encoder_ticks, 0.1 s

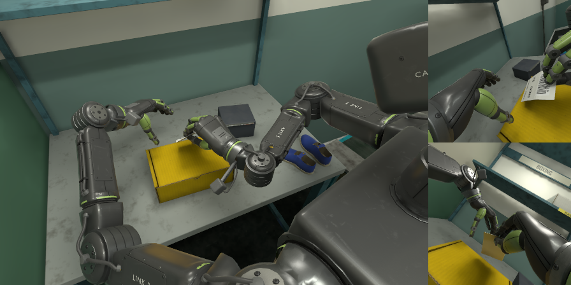R joints 76 13 -99 121 -18 -100 93, 476 66 187, 79 15 -59, 58 9 81, 0, tips 15 41 123, 21 52 125, 4 52 124, -12 51 121, -28 50 109. L joints 58 26 -32 71 91 -74 -27, 588 94 155, -9 -46 -88, -56 76 -34, 90, tips 15 6 125, 21 -99 125, 4 -99 126, -12 -100 122, -27 -96 106. Torso joints 359. Base. Camera 37 305 657, 57 -42 -71, -59 -81 1
2915,2191,923,3430,1841,906,3111,0,15,41,123,21,52,125,4,52,124,-12,51,121,-28,50,109,2711,2342,1686,2856,3078,1204,1746,90,15,6,125,21,-99,125,4,-99,126,-12,-100,122,-27,-96,106,359,0,0,2048

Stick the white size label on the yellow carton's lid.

2911,2190,920,3429,1835,904,3113,0,17,48,121,20,44,122,4,48,122,-13,51,121,-27,50,109,2711,2342,1686,2856,3078,1204,1746,90,15,5,125,21,-99,125,4,-99,126,-12,-100,122,-28,-99,104,359,0,0,2048
